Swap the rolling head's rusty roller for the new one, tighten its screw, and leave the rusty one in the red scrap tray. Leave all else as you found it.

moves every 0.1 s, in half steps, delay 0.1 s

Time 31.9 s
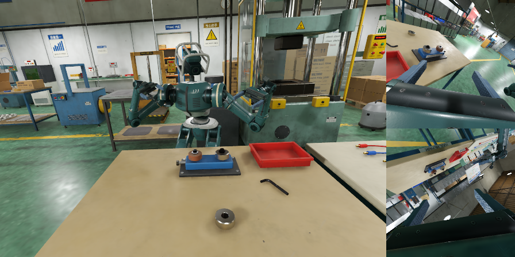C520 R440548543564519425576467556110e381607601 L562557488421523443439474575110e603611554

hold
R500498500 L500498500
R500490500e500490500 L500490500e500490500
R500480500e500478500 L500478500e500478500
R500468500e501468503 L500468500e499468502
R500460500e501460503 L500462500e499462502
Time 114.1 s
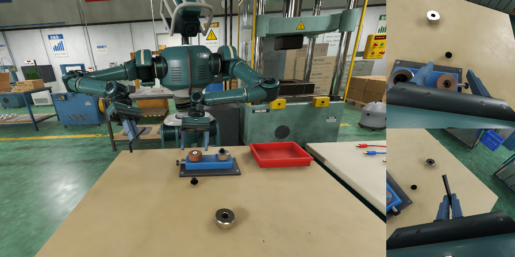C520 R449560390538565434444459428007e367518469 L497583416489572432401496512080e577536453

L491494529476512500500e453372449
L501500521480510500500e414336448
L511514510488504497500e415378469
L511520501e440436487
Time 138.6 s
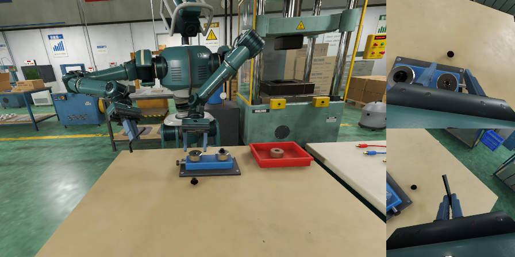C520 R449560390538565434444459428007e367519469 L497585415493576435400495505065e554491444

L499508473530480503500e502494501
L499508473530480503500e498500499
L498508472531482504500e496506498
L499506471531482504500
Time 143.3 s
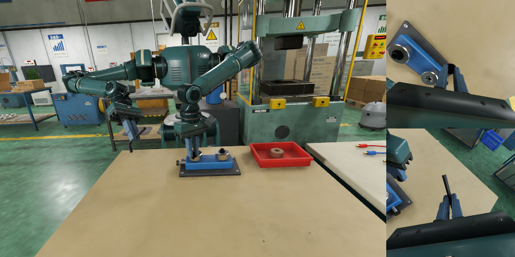C520 R449560390538565434444459428007e367519469 L496582402500600500419500442015e552500443

L503498541500464500500
L502500543500464500500
L504500544500464500500
L504500542502464501500
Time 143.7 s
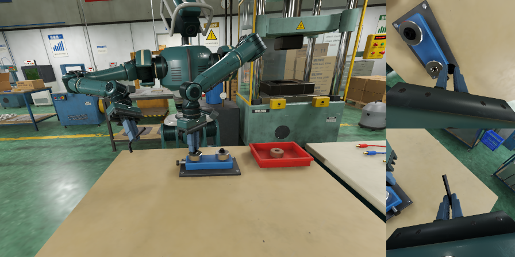C520 R449560390538565434444460428007e367519469 L496581411500600499437499422015e556494444

L504500542503464499500
L503502541501462498500
L501502540500464500500
L501504529500474500500
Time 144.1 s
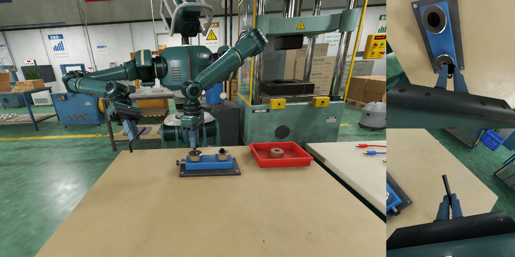C520 R449560390538565434444459428007e367519469 L497581420500600500461500408015e557490445

L503506517500486500500
L500506509500494500500
hold
hold
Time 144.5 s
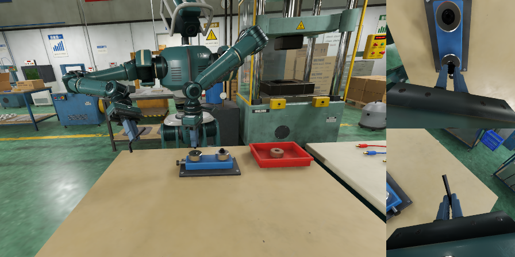C520 R449560390538565434444459428007e367519469 L497583424500600500470500405015e558488446

hold
L500502500
L500506500
L500508500
L500508500
L500508500
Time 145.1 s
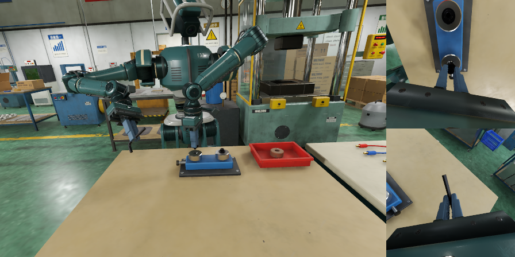C520 R449560390538565434444459428007e367519469 L497584424500600500470500405015e557489445

L501510498
L501510498
L500510500
L499508502
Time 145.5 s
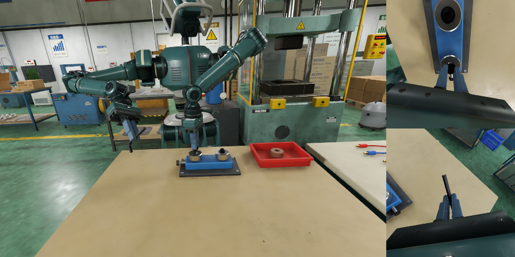C520 R449560390538565434444459428007e367519469 L497586424500600500470500405015e557490445

L500506500
L500504500
L500506500
L500506500
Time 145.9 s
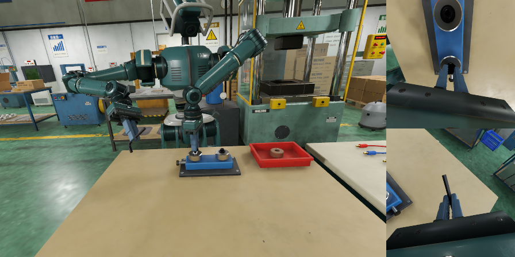C520 R449560390538565434444459428007e367519469 L497587424500600500470500405015e556491445

L500506500
L502506501
L502506501
L502506501
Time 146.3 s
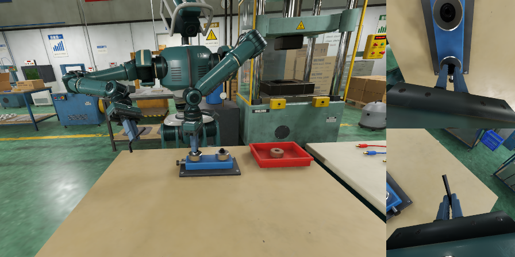C520 R449560390538565434444459428007e367519469 L497588424500600500470500405015e556492445

L502506501
L500500500500500500500
L502500501
hold
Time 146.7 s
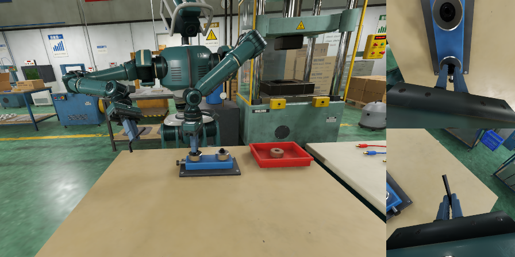C520 R449560390538565434444459428007e367519469 L497589424500600499470499405015e556492445

hold
hold
hold
L502502501501500498500
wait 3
L502502501500508500500
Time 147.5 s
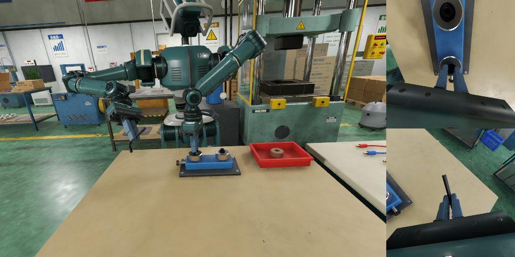C520 R449560390538565434444459428007e367519469 L497589424500600500470500405015e556492445

L502502501500546500500
L502502501500588500500
L502502501500608500500
L502502501500614500500
